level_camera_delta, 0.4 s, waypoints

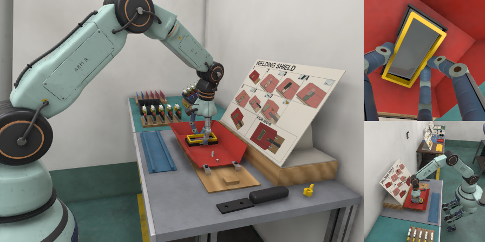R 78 343 876, -9 99 13, -24 -15 96, 36, tips 0 -56 148, 10 7 149, -8 6 147. Base. Camera 390, 0 32 95, 100 -1 0

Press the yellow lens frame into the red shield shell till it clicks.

R502504498497500498485t500511500i497493497m503492497 B500500500
